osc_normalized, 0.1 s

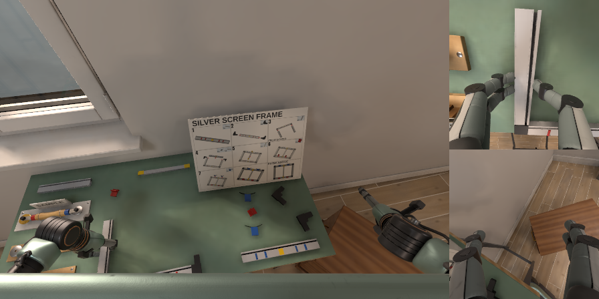R 336 -485 153, 50 -46 -73, -77 -63 -13, 126, tips 0 -75 146, 12 74 147, -12 74 147. L 245 406 17, 0 0 -100, 19 -98 0, 26, tips 0 21 145, 12 -21 146, -12 -21 146. Base. Head 0 56. Camera 122 0 801, 56 0 -83, 0 -100 0

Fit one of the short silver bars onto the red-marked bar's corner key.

[0.000, 0.000, 0.000, 0.000, 0.000, 0.000, -1.00, 0.000, 0.000, 0.000, 0.000, 0.000, 0.000, 0.000, 0.000, 0.000, -0.003, 0.001, -0.006, 0.000, 0.000, 0.000, 0.83, 0.000, 0.000, 0.000, 0.000, 0.000, 0.000, 0.000, 0.000, 0.000, 0.000, 0.000, 0.000, 0.000, 0.000]
